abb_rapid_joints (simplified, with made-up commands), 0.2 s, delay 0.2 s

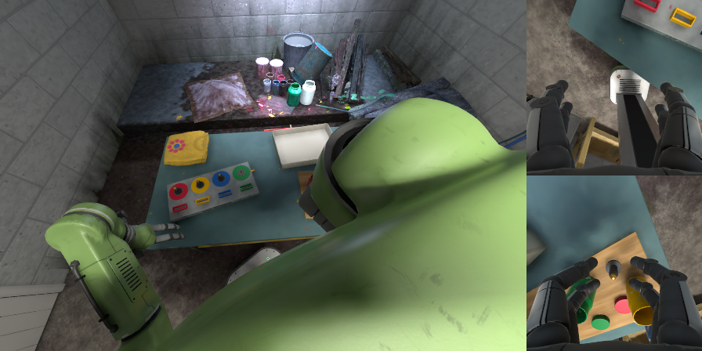R joints 85 28 38 24 146 108 -148, 132 -747 77, 0 0 -100, -88 -47 0, 46, tips 19 -31 146, 18 31 146, -18 31 146, -18 -31 146. L joints -4 -62 96 83 109 161 -158, 344 178 214, 0 0 -100, 0 -100 0, 126, tips 18 74 147, 18 -74 147, -18 -74 147, -18 74 147. Torso joints 790. Base. Head -37 60. Camera 83 -43 799, 39 -29 -87, -60 -80 0
T_ROB_R: MoveAbsJ [84.8,27.7,37.7,23.8,145.6,108.2,-147.5], v10, fine, tool0;
T_ROB_R: g_MoveTo 45.8;
T_ROB_R: Set_thumb [18.5,-30.7,146.3];
T_ROB_R: Set_index [18.4,31.0,146.3];
T_ROB_R: Set_middle [-18.4,30.5,146.3];
T_ROB_R: Set_ring [-18.4,-30.6,146.3];
T_ROB_L: MoveAbsJ [-3.8,-61.6,96.0,82.9,108.7,160.9,-157.5], v10, fine, tool0;
T_ROB_L: g_MoveTo 126.1;
T_ROB_L: Set_thumb [18.4,74.0,146.6];
T_ROB_L: Set_index [18.4,-74.1,146.5];
T_ROB_L: Set_middle [-18.4,-74.1,146.5];
T_ROB_L: Set_ring [-18.4,74.1,146.5];
Set_torso [789.8];
Set_base [0.0,0.0,0.0];
Set_head [-37.0,60.5];

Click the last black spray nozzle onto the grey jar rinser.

T_ROB_R: MoveAbsJ [84.7,27.9,34.7,24.2,147.2,104.9,-145.9], v60, fine, tool0;
T_ROB_R: g_MoveTo 33.3;
T_ROB_R: Set_thumb [18.5,-22.7,146.3];
T_ROB_R: Set_index [18.4,23.0,146.3];
T_ROB_R: Set_middle [-18.4,22.5,146.3];
T_ROB_R: Set_ring [-18.4,-22.6,146.3];
Set_base [-0.1,-0.1,0.0];
